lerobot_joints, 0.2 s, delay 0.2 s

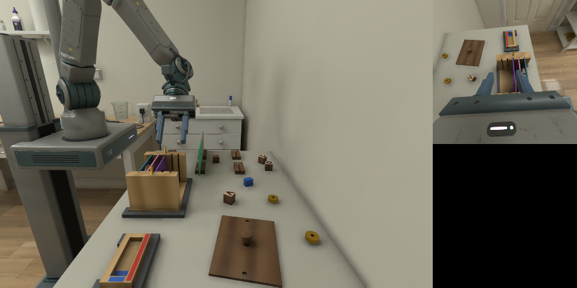R joints 40 23 26 124 -78 54 -46, 448 -275 156, 1 -71 -71, -100 -1 0, 50. Torso joints 529. Base. Camera 564 -781 316, -1 95 -32, 100 1 1
{"j1.pos": 39.5, "j2.pos": 23.2, "j3.pos": 26.5, "j4.pos": 124.1, "j5.pos": -77.9, "j6.pos": 54.4, "j7.pos": -46.4, "grip.pos": 45, "t1.pos": 528.9, "forward.pos": 0.0, "left.pos": 0.0, "turn_left.pos": 0.0}

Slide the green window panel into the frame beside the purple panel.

{"j1.pos": 28.9, "j2.pos": 27.5, "j3.pos": 29.5, "j4.pos": 118.9, "j5.pos": -71.7, "j6.pos": 64.3, "j7.pos": -42.8, "grip.pos": 45, "t1.pos": 528.8, "forward.pos": -0.1, "left.pos": 0.0, "turn_left.pos": 0.0}
